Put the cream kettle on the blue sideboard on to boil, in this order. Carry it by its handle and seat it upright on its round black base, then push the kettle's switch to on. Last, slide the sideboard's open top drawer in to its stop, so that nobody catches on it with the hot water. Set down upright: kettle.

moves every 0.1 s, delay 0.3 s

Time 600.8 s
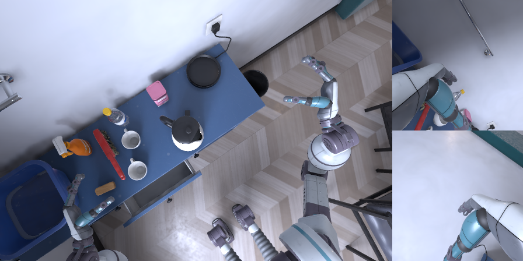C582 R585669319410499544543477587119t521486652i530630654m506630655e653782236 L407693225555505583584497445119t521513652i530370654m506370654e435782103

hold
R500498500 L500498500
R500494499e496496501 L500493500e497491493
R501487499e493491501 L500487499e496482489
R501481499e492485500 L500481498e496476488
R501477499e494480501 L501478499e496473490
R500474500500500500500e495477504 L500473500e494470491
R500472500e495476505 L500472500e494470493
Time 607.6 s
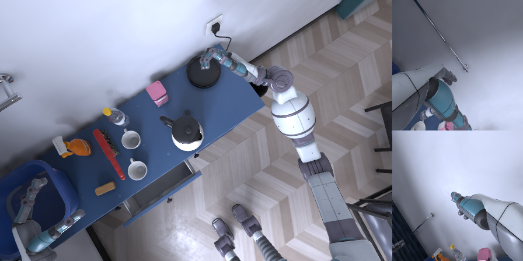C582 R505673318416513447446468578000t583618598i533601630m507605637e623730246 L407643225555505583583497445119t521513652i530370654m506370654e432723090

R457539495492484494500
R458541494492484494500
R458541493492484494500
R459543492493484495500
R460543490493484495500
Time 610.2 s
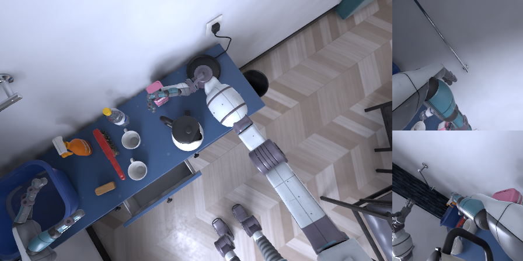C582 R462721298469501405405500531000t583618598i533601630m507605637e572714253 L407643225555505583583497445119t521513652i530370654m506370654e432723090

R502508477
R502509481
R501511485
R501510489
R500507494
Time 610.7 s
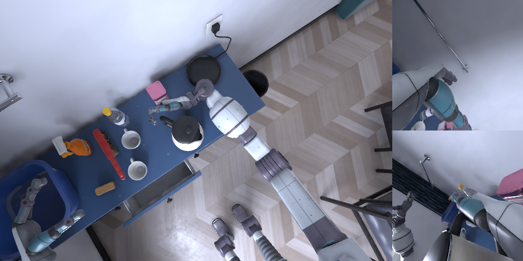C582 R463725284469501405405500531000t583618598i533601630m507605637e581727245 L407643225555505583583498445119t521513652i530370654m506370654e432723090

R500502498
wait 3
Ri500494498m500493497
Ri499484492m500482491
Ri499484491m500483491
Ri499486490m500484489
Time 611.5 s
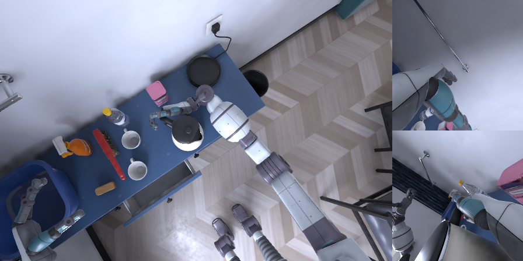C582 R464728281469501405405500531000t583618598i533600630m507605637e582730242 L407643225555505583583497445119t521513652i530370654m506370654e432723090

Ri500488489m500487488
Ri500489489m500488487
Ri500490488m500490487
Ri500492488m500491486
Ri500501502m501491486
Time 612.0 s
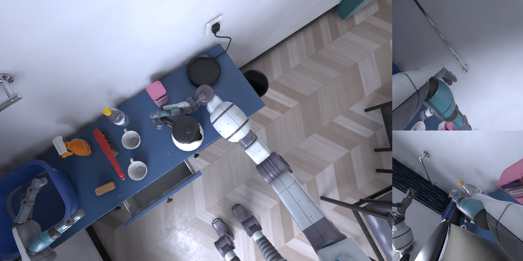C582 R464728281469501405405500531000t583618598i532580617m507582623e582730242 L407643225555505583583497445119t521513652i530370654m506370654e432723090

Rm500491486
Ri500502503m500493488
Ri500499498m500500499
Rt498501500m500500499
Rt495502499i500498497m500500498
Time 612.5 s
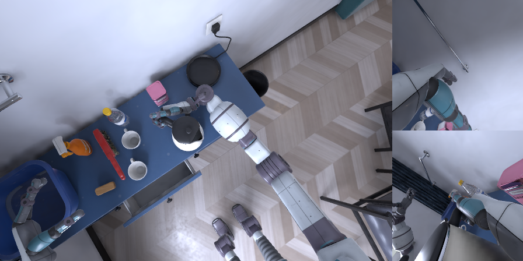C582 R463728281470501405405500530000t583618598i532572609m507567601e582729243 L407643225555505583583497445119t521513652i530370654m506370654e432723090

Rt494503499i500497496m500499497
Rt493503499i500497496m500499497
Rt494503499i500497496m500499497
Ri500498496m500499496
Ri500498496m500499496
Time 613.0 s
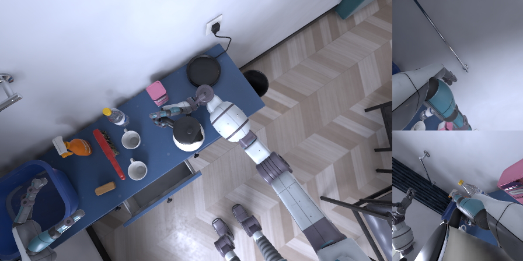C582 R463728281470501405405500530000t578620597i532570605m507564595e582729242 L407643225555505583583497445119t521513652i530370654m506370654e432723090

Rt501500500i500498496m500499496
Rt504498501m500499496
Rt507497502i500498496
Rt508496502m500499496
Ri500498496
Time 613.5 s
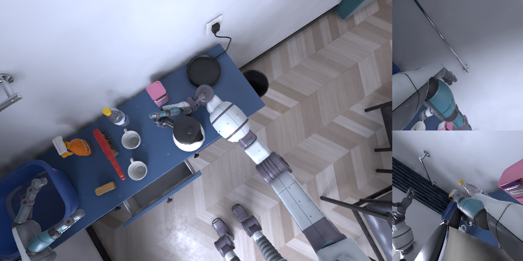C582 R463728281470501405405500530000t574622597i532567601m507563592e582729242 L407643225555505583583497445119t521513652i530370654m506370654e432723090

Rm500500496
Ri500498496m500500496
hold
R501499500499500497500i500499496m500500496
R501498500498500494500i500499496m500500496
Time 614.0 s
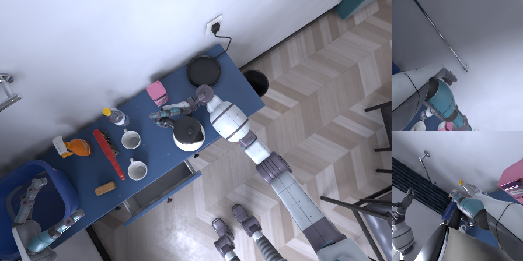C582 R463728281470501405405500530000t584618598i532564598m507561590e582730242 L407643225555505583583497445119t521513652i530370654m506370654e432723090

R501495500496500491500i500499496
R501492501495500489500i500499496
R500486501494500487500i500499496m500500496
R500479501495500487500i501499495
R499471500497500489500i501500495
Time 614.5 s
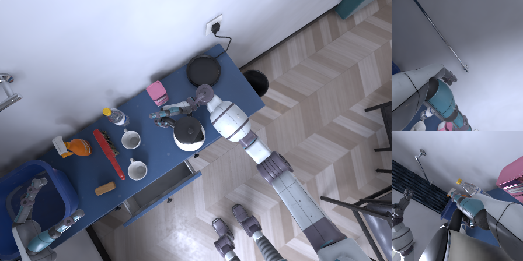C582 R464728281470499405405509530000t584617599i532560596m507561588e584729244 L407643225555505583583497445119t521513652i530370654m506370654e432723090

R500468499498500491500i501501494
R500467499i500501493
R501474499m501501496
R500486500t498501500i500499496m501500496
Rt496502499i500499496m501500495
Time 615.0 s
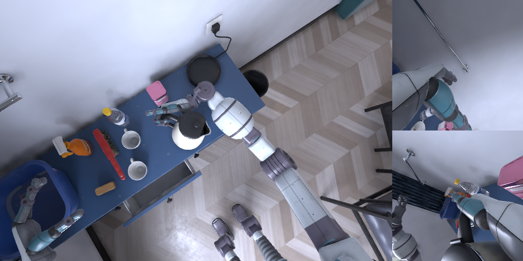C582 R463716281469496405408525529000t584618599i532557594m506558587e587726248 L407643225555505583583498445119t521513652i530370654m506370654e432723090

R500498500
Rt496502499i500500496m500500496
R500499499t495502499i501500496
R496502498t494503499
R492506497t494502499i500500497e497496502
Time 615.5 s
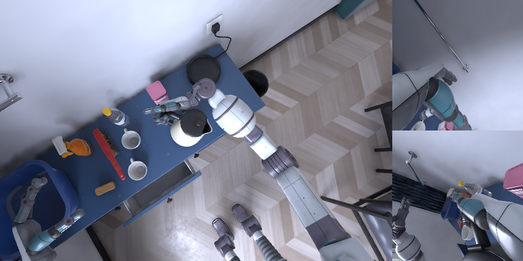C582 R463711281469496405408527529000t580619598i532557586m507559585e587725248 L407643225555505583583497445119t521513652i530370654m506370654e432723090

R490508496t495502499i500500497m500501496
R491509497
R492510497i500500496
R492511498m500500496
R493512498
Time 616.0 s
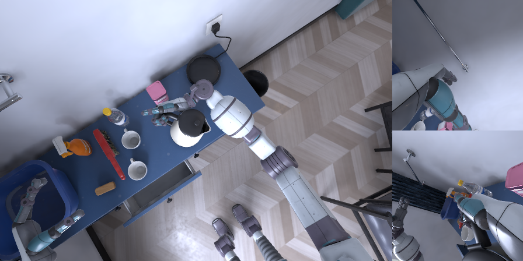C582 R460713280470497405408527528000t572623596i533557583m507558584e585724248 L407643225555505583583497445119t521513652i530370654m506370654e432723090

R493512497
R494510498m501501496
R495508498m501501496
hold
R500503499
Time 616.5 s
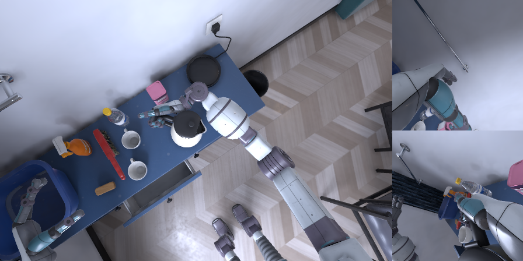C582 R456718279471499404408528528000t572623596i533557583m506557583e581724248 L407643225555505583583497445119t521513652i530370654m506370654e432723090

hold
hold
R501502500i500500496
Rt502499500i499501508m501502511
Rt508497501i499518534m500520540
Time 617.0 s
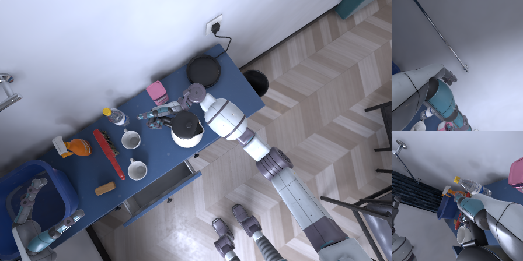C582 R454720278470499405408528529000t572623596i533558584m507557583e580724247 L407643225555505583583497445119t521513652i530370654m506370654e432723090

Rt510496502i500533542m500542551
Rt509496502i501540535
Rt505497501
Ri501514505m500515504
Ri500505501
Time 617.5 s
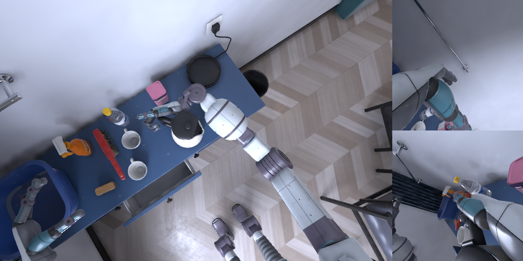C582 R455720278470498405408527529000t580620598i532579621m507582629e580725247 L407643225555505583583497445119t521513652i530370654m506370654e432723090

hold
R500500500i500501500
hold
R503502503500499502500
R507504506501497504500
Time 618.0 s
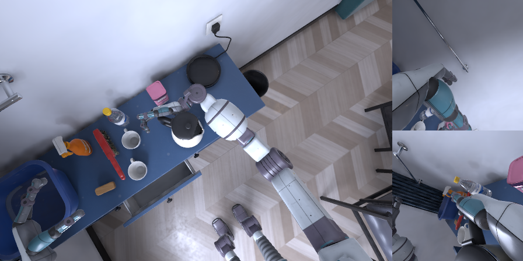C582 R455720278470498405408527529000t583618598i533600630m507605637e580725247 L407643225555505583583497445119t521513652i530370654m506370654e432723090

R509506506502496505500
R509506505502496506500
R509508503503495508500
R509509502503494508500
R508510501503494508500
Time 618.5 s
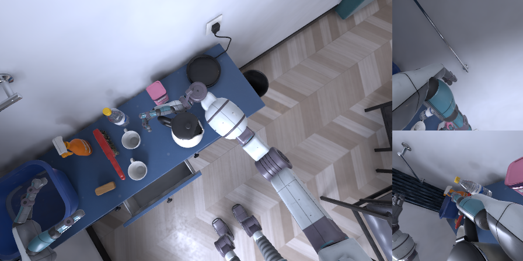C582 R457722280473498404406523526000t583618598i533600630m507605637e579724247 L407643225555505583583497445119t521513652i530370654m506370654e432723090

R508511501503494509500
R507511500503494509500
R506510500502494507500
R503506500502496504500
hold
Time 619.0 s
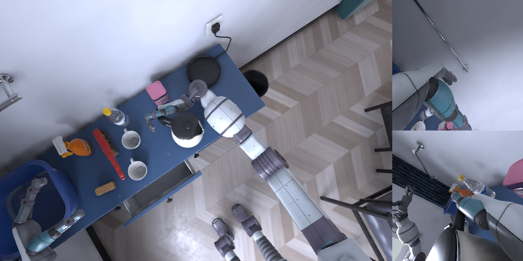C582 R463727281483499401402505517000t583618598i533600630m507605637e573721248 L407643225555505583583497445119t521513652i530370654m506370654e432723090

Rt498501501
R501502499
Ri500494497m500493497
Ri499484491m500482491
Rm500482491
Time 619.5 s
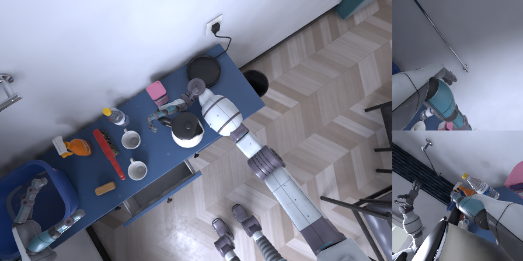C582 R464729281488502401401500512000t585617598i533600630m507605637e570718249 L407643225555505583583497445119t521513652i530370654m506370654e432723090

Rt498501500i499486490m500484489
Ri500488489m500486488
Ri500489489m500488487
Ri500490488m500490487
Ri500492488m500492486
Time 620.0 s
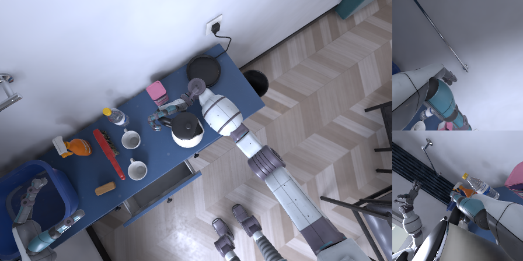C582 R464729281488502401401500512000t586617598i532582619m507584625e570718249 L407643225555505583583497445119t521513652i530370654m506370654e432723090

Ri500501502m500491486
Rm500491486
Rm500491485
Ri500499498m500500499
Ri500498497m500500499
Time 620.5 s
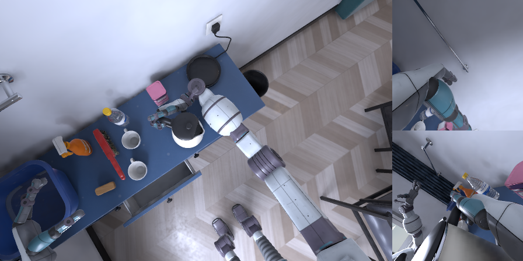C582 R464729281488502401401500512000t586617598i532570604m507569605e570718249 L407643225555505583583497445119t521513652i530370654m506370654e432723090

Ri500497497m500500498
Ri500497496m500499497
Rm500499497
Ri500497496m500500497
R500499500i500498496
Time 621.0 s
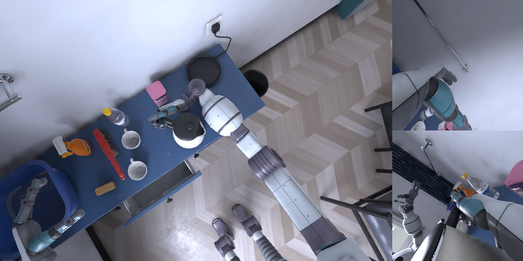C582 R464729281488501401401500512000t585618598i532571608m507563595e570719248 L407643225555505583583498445119t521513652i530370654m506370654e432723090

R500497500i500498496m500499496
Ri500498496m500499496
Rm500500498
Ri500498496m500500497
hold
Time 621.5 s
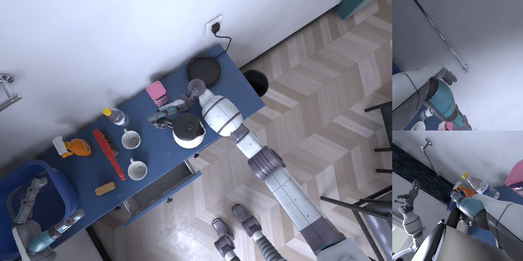C582 R464729280488501401401500512000t585618598i532568603m507562593e571719248 L407643225555505583583497445119t521513652i530370654m506370654e432723090

Ri500498496m500500496
Ri500498496
Rm500500496
Ri500498496
Rm500500496
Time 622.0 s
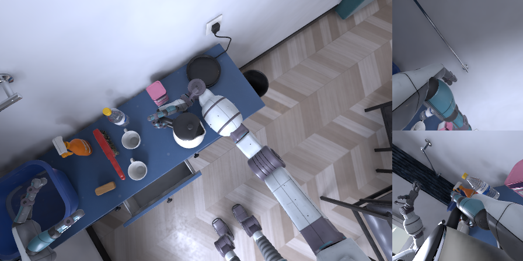C582 R464729280488500401401500512000t584618598i532564599m507561590e570719248 L407643225555505583583497445119t521513652i530370654m506370654e432723090

Ri500499496
Ri500499496m500500496
Ri500499496
Ri500499496
R501498500500500496500i500499496m500500496
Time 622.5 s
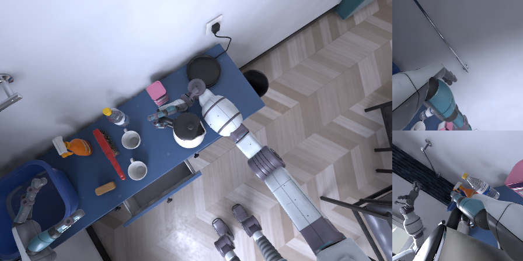C582 R464729280488500401401500512000t584618598i532562596m507560588e570719248 L407643225555505583583497445119t521513652i530370654m506370654e432723090

R500496500499500492500
R501493500498500489500i500499496
R501490500498500487500i500499496
R500484500498500487500m501500496
R499479500499500487500i501500495
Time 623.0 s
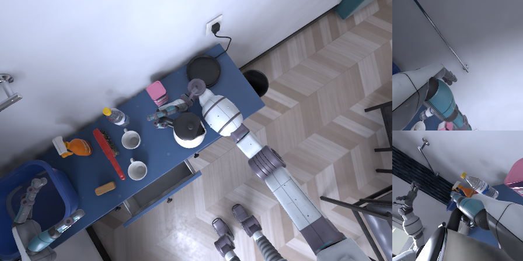C582 R464728280487499401401507512000t585618598i532558593m507559587e572719248 L407643225555505583583497445119t521513652i530370654m506370654e432723090

R499473500500500489500i501501494
R500470500501500491500i501501494
R501469499501500493500i501501494e509492510
R501474499502500494500i502501494m500500497e508493509
R500484499i502501494e505494507
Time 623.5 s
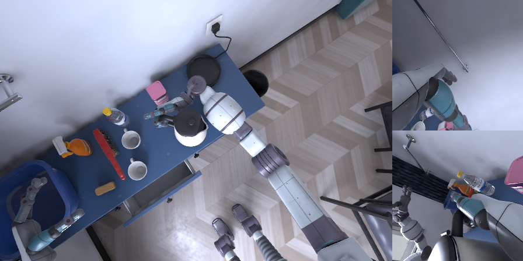C582 R463719281487496401403523512000t585618598i531553591m507558585e576718251 L407643225555505583583497445119t521513652i530370654m506370654e432723090

Ri502501494m500500497e503496504
R500497500m501500497
Ri501501494
R500497500502500494500m501501497
R499496501503503494500m500501497
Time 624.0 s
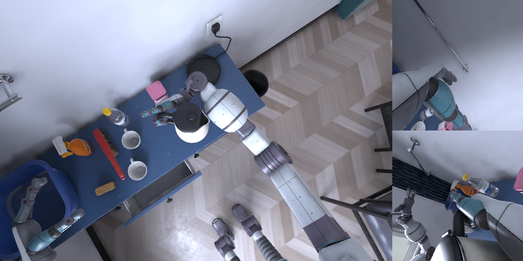C582 R464712281487496401404525512000t585617598i531551588m506557584e577717252 L407643225555505583583497445119t521513652i530370654m506370654e432723090

R498494503504506494500i502501494
R497493507503510494500
R496491510503513495500m501501497
R496491513503516495500i502502494
R497490516503519495500e525512497
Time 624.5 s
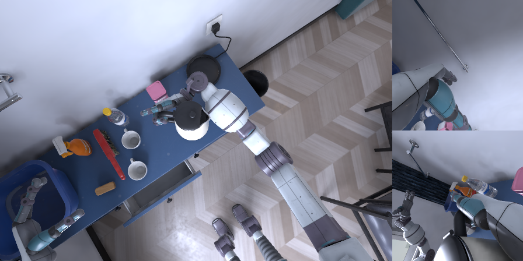C582 R463711282482497402405526517000t585617597i530549586m506556583e580719252 L407643226555505583583497445119t521513652i530370654m506370654e432723090

R499490520503520495500i502502494m501501497e527512497
R501491523502521496500e527511497
R502490525502521496500i502502494e527508498
R504491526502521495500m500501497e526506498
R506492528501520495500i502502494e526504499
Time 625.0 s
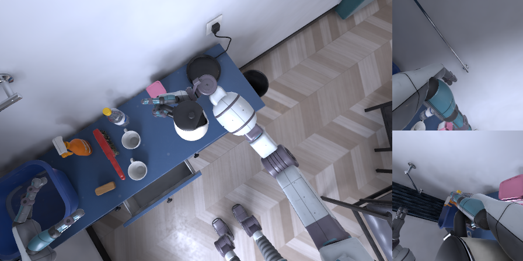C582 R460708291453498412414526545000t585617597i530548585m507556583e589726249 L407643225555505583583497445119t521513652i530370654m506370654e431723090

R508493529501520495500e526502499
R510493531501521495500e526501501
R512493532501521495500i502502494m501501497e526500502
R513495532500521495500e524499503
R515495534499520496500e523498503
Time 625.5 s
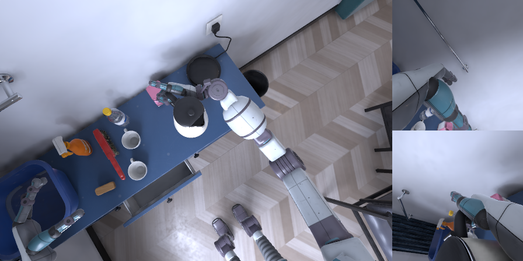C582 R461705307425499434436525573000t585617597i530548585m506556582e599730246 L407643226555505583583497445119t521513652i530370654m506370654e432723090

R516496534499520496500i502502494e520497503
R518497536499521496500e517498502
R520496536499521496500m501501497e512500499
R521497536499520496500i502502494e503504495
R522497537498520496500e493508490
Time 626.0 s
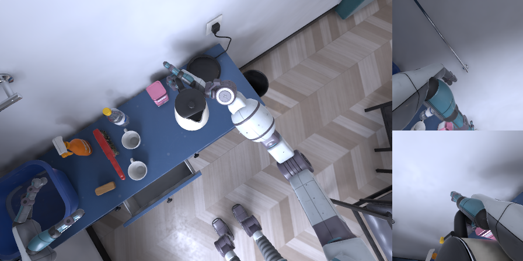C582 R468705326407499464465523591000t585617597i530547584m507555582e608732244 L407643226555505583583497445119t521513652i530370654m506370654e431723090

R523498538498521496500m501501496e483512485
R525499537498521496500i502502493e475514481
R526500537497521496500e467514479
R527500538497521497500e460512479
R527502537497522497500e463507483
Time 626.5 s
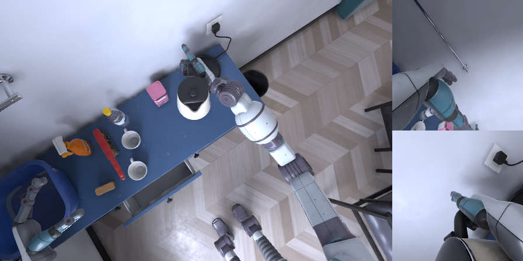C582 R479705347400499499499521598000t585617597i530547584m507555582e605737238 L407643226555505583583497445119t521513652i530370654m506370654e431723090

R527503537496522497500e472502491
R528501537496522498500e477497498
R529503537496522499500e478495500
R529503535496522499500e478493502
R529503534496522499500e478491505
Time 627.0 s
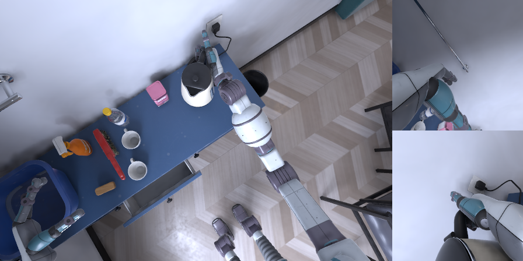C582 R493707368406499534533519592000t585617597i529546583m507555581e592740233 L407643226555505583583497445119t521513652i530370654m506370654e432723090

R529504532496522499500e480489508
R528505530496521500500e478488508
R526504527496520500500e472487506
R523504522496519500500e468486504
R520503518495517501500e469486503
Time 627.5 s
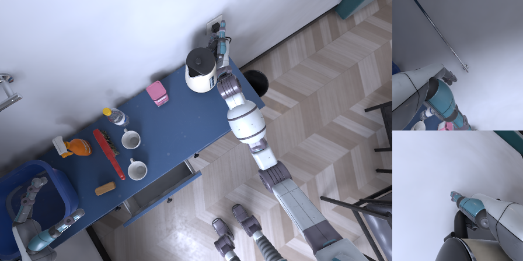C582 R509712387423497564563518576000t585617597i529546583m507555581e583737234 L407643226555505583583497445119t521513652i530370654m506370654e432723090

R517503513495516501500e474487504
R514503509495514501500e479488504
R511502504496511501500e484491503
R507500501496508502500e488493501
R503498499495505502500e490495501
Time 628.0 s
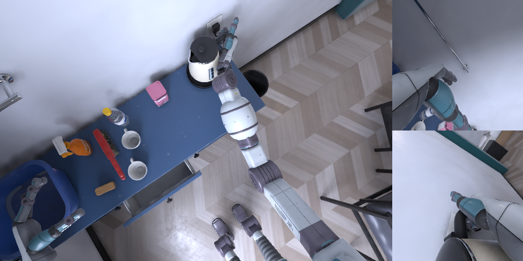C582 R520716397443496582581517556000t585617597i529546583m507555581e571733234 L407643226555505583583497445119t521513652i530370654m506370654e432723090

hold
hold
R500497500493501504500
R501497500492501505500
hold
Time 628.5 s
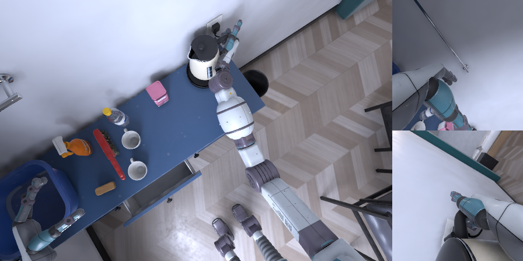C582 R523717398451496587586517549000t585617597i529546583m507555581e570732235 L407643226555505583583497445119t521513652i530370654m506370654e432723090

R500497499494500503500
R500497499494500503500
R500496500494501504500
R500496500494501503500
hold
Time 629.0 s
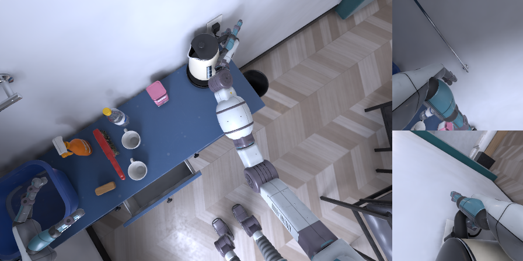C582 R523718398451498587585521548000t585617597i529546583m507555581e568731234 L407643226555505583583497445119t521513652i530370654m506370654e432723090

R501497499
R501498499495500503500
R502503496494500504500e503503498
R502508492493500505500e503506494
R503511492493501505500e500505492
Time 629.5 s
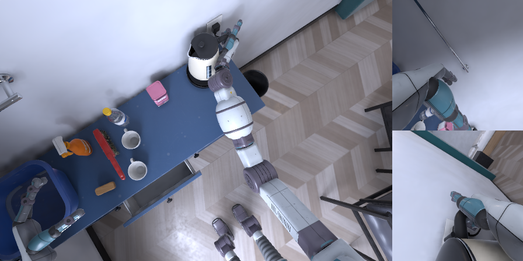C582 R523718398452499587585523547000t585617597i529546583m507555581e568731234 L407643226555505583583497445119t521513652i530370654m506370654e432723090

R501508495e497502494
R501507498e498500497
R500508498e498500497
R500502499495500503500e497498498
R500501500
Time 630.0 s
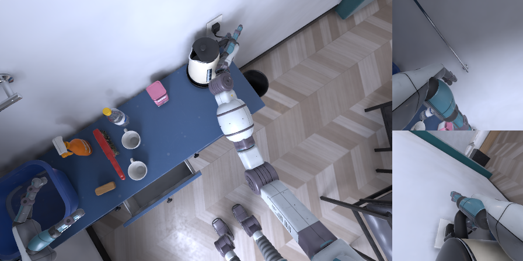C582 R524722396452499588584527547000t585617597i529546583m507555581e569734232 L407643226555505583583497445119t521513652i530370654m506370654e431723090

R500501500
hold
R500502500501501500500i502502495m500501497
Ri502506509m500502512
Ri502525535m500521542
